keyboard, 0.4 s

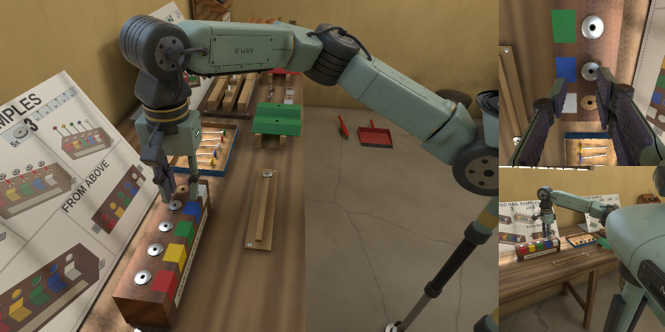R -118 366 393, 0 100 0, -99 0 13, 33. Base. Camera 479, 1 62 78, 100 -1 0

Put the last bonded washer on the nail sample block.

> d65 r9 w61
